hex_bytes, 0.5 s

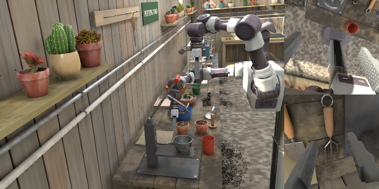R 146 803 1608, -10 95 -30, -7 -31 -95, 52. L 263 374 1394, 0 100 0, 17 0 99, 104. Camera 1807, -3 32 95, 100 8 0

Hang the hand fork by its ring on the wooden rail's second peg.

711823AEE9F27DB9C48008017F2802800800800000
